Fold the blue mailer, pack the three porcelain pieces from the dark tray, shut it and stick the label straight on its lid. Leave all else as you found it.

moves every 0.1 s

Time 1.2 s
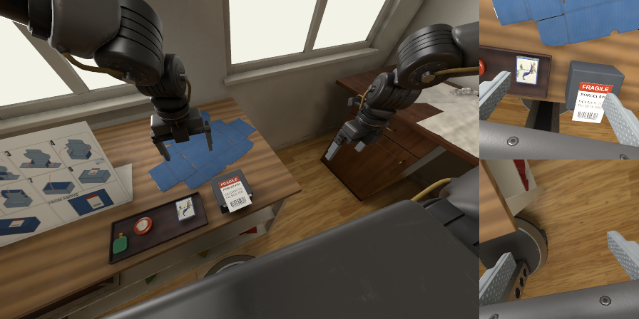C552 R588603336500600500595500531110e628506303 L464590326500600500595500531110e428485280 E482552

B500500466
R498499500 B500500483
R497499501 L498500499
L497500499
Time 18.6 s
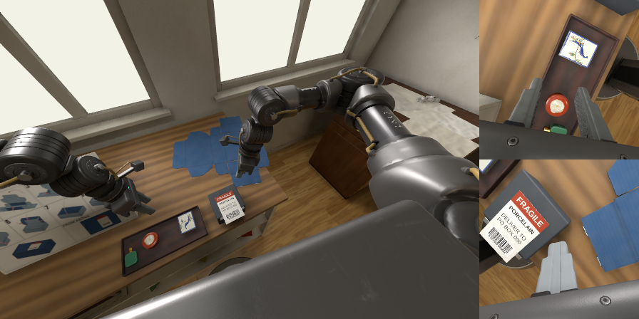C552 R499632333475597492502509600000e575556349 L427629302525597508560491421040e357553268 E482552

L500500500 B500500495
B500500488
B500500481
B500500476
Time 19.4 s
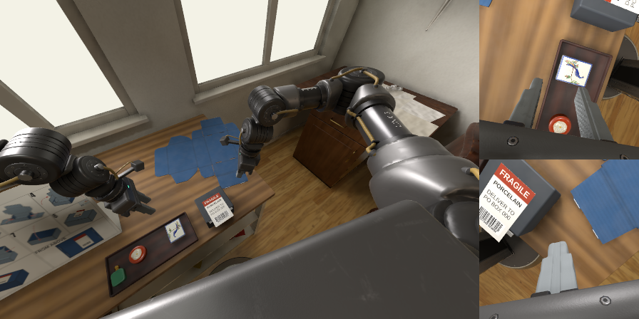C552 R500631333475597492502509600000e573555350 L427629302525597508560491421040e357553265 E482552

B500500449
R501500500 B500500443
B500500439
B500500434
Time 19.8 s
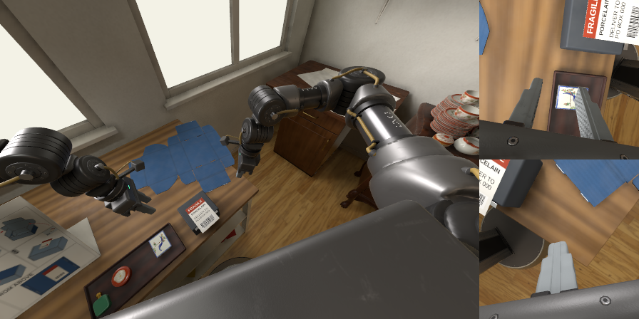C552 R500631333475597492502509600000e572555351 L427629302525597508560491421040e357553264 E482552

R501500499 B500500430
L501499500 B500500426
B500500422
B500500419
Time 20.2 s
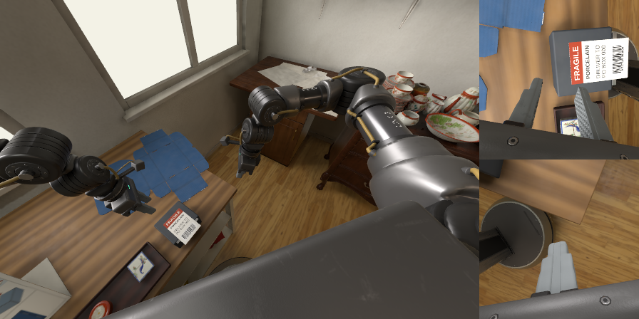C552 R500632333475597492502509600000e571555351 L427629302525597508560491421040e356553263 E482552

B500500417
R501500500 L501500500 B500500416
B500500413
B500500411
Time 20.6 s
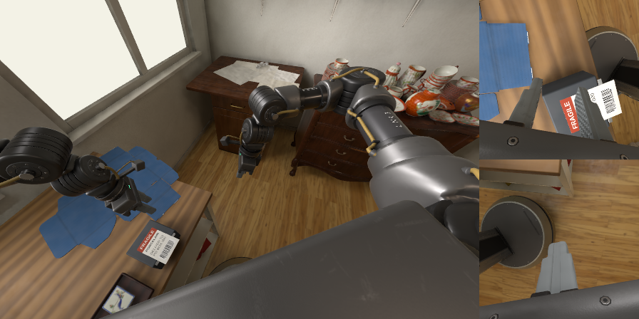C552 R500632333475597492502509600000e571555351 L427629302525597508560491421040e356553263 E482552

R500500500500501500500 B500500410
B500500410
B500500410
B500500411
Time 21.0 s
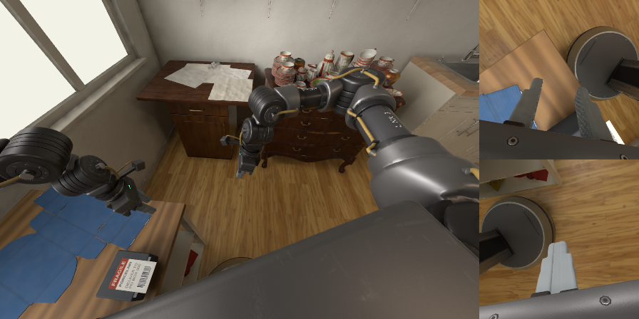C552 R500632333475597492503509600000e571556351 L427629302525597508560491421040e356553263 E482552

B500500409
B500500411
B500500413
B500500416
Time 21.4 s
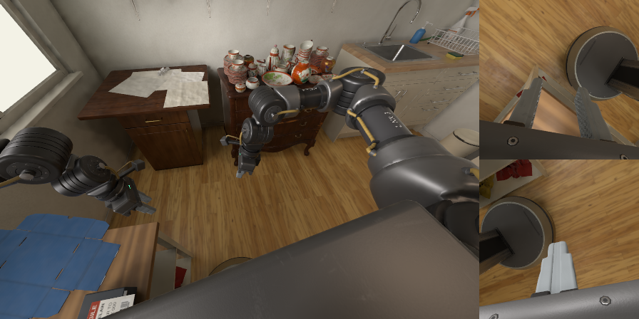C552 R500632333475597492503509600000e571556351 L427629302525597508560491421040e356553263 E482552

B500500417
B500500419
B500500422
B500500426
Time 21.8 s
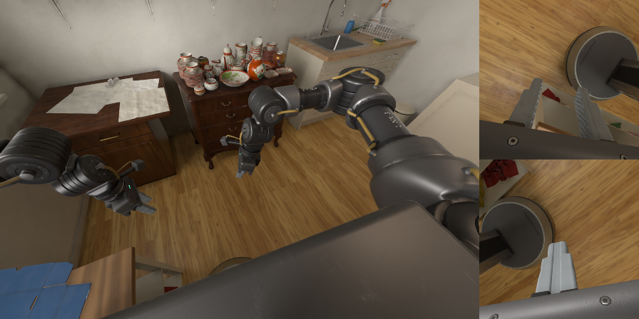C552 R500632333475597492503509600000e572556351 L427629302525597508560491421040e356553264 E482552

B500500430
B500500435
L499500499 B500500438
B500500443
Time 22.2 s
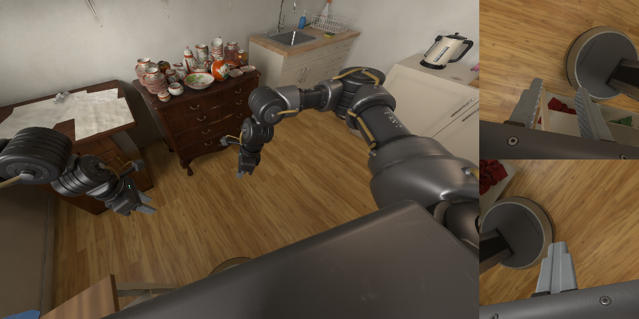C552 R500632333475597492503509600000e573556350 L427629302525597508560491421040e357553265 E482552

B500500448
B500500454
R499500499 L499500499 B500500459
B500500465
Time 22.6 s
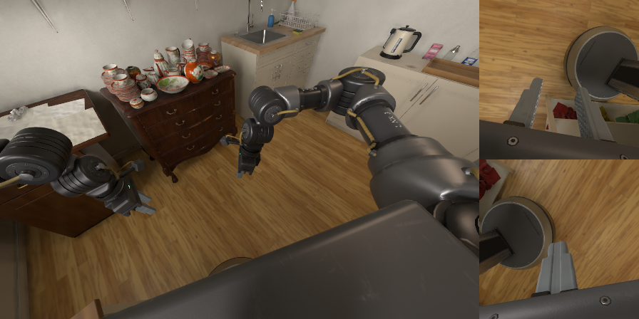C552 R500632333475597492503509600000e573556350 L427629302525597508560491421040e357553266 E482552

B500500470
R499499500500499500500 B500500476
B500500482
L499500499 B500500489
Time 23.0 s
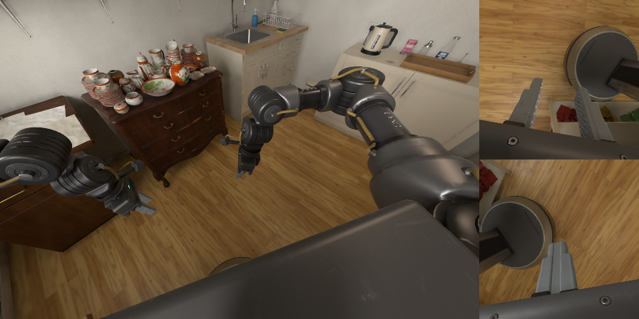C552 R499632333475597492502509600000e574555349 L427629302525597508560491421040e357553267 E482552

hold
hold
hold
hold
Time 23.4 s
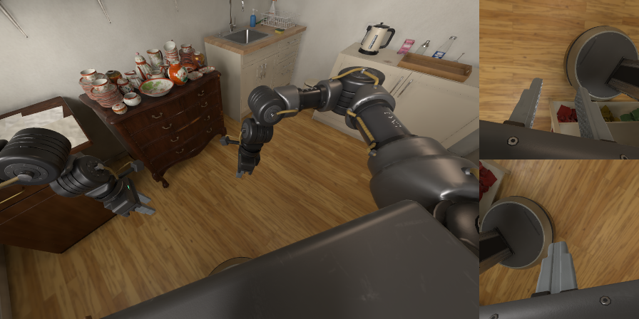C552 R500631333475597492502509600000e575555349 L427629302525597508560491421040e357553268 E482552

hold
E501500
E514503
E538509
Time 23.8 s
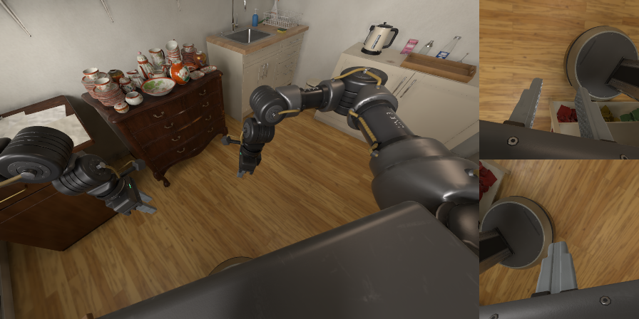C552 R502631333475597493505509600000e578555347 L428629304525597507558491419040e358553271 E483552

E563516
E572518
E558514
hold
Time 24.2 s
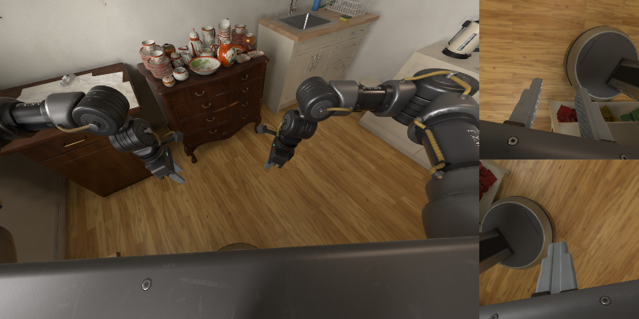C556 R529630330474597499531509595000e606554324 L450628321526597500535491407040e374551307 E498556

hold
hold
hold
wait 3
B502500501
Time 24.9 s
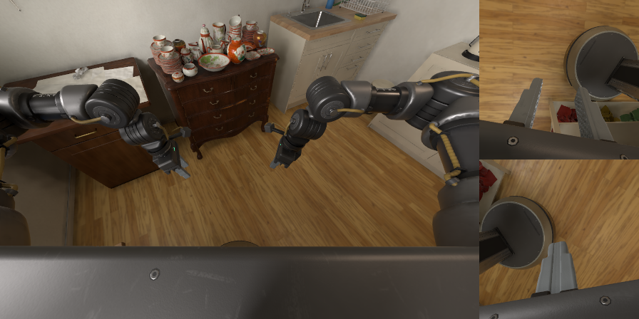C556 R532630329474597500534509594000e608554321 L453628322526597500532491406040e376551311 E500556

B505500505
B510500510
B515500515
B521500520
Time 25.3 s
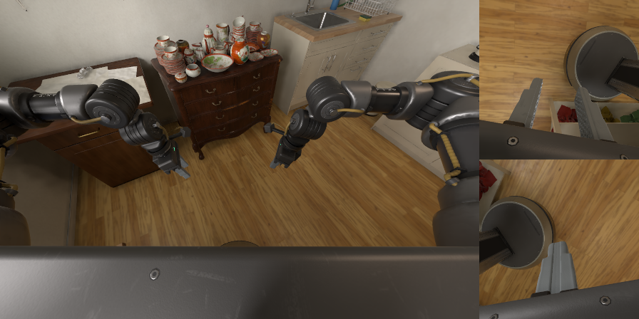C556 R532630329474597500534509594000e608554321 L453627322526597500532491406040e376551312 E500556

L499501501 B526501525
R499500501 B531501531
B535501534
B539501537
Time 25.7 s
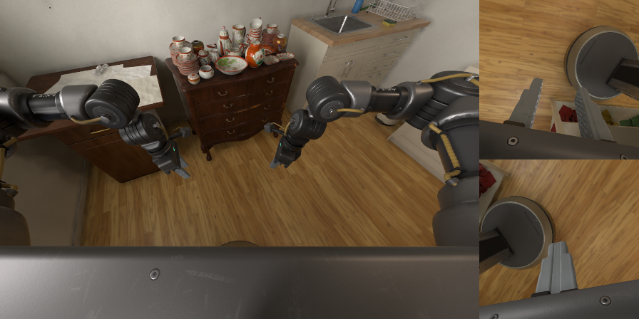C556 R531630329474597500534509594000e608554321 L452628322526597500532491406040e376551311 E500556

B544502542
B548502547
R499501501 B552502549
B556503553
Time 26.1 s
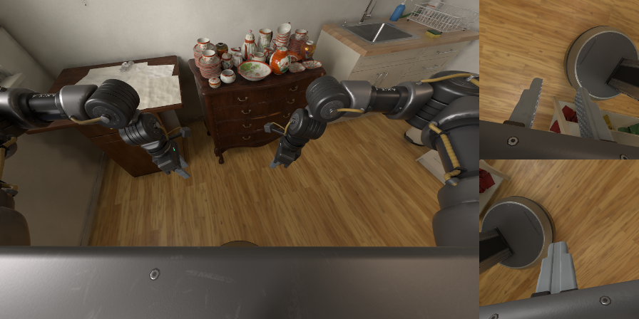C556 R531630329474597500534509594000e608554321 L452628322526597500532491406040e376551312 E500556

L499500500 B559503557
B562504560
B566504562
B569504566
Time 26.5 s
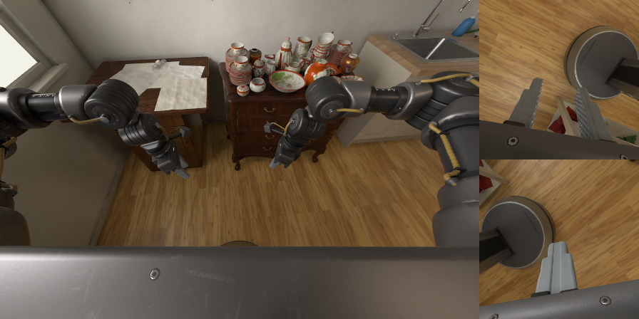C556 R531630329474597500533509594000e608554321 L452627322526597500532491406040e375551312 E500556

B570504566
B573505570
B574505572
R498499500 B575505572
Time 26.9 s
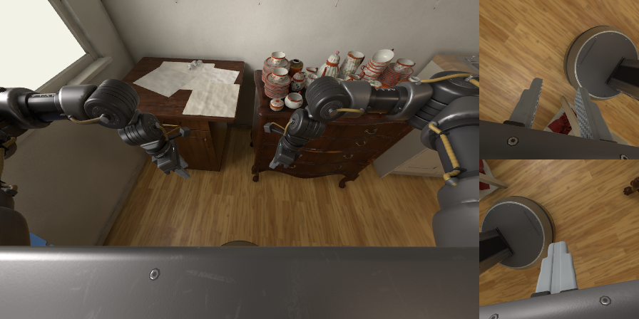C556 R531630329474597500533509594000e608554321 L452628322526597500532491406040e375551311 E500556

B577506573
B578506574
B579506574
R499500500 B580506574
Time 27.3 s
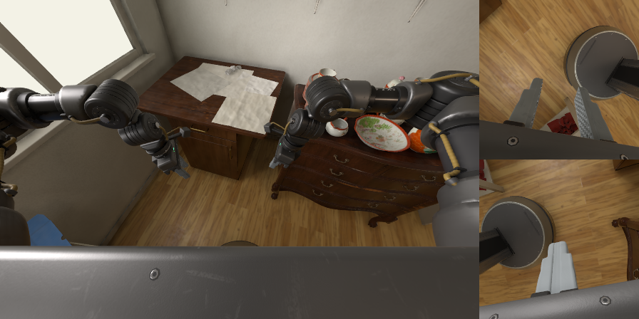C556 R531630329474597500533509594000e608554321 L452628322526597500532491406040e375551311 E500556

B579506575
B577506573
B576506572
B577506572
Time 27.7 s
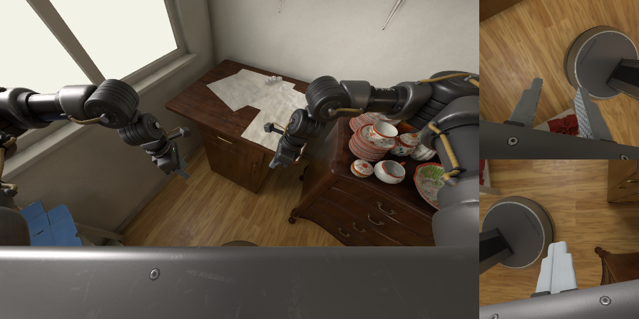C556 R531630329474597500533509594000e608554321 L452628322526597500532491406040e375551311 E500556

L499500500 B574505569
B573505569
B571505567
B568505565
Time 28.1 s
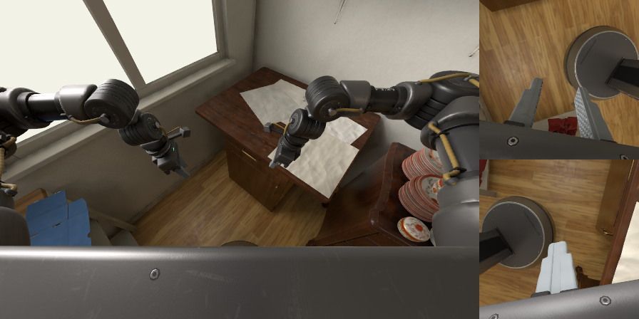C556 R531630329474597500533509594000e605554327 L452628322526597500532491406040e373551311 E500556

R499499498 B566505561
B562504557
B559504553
B555503549
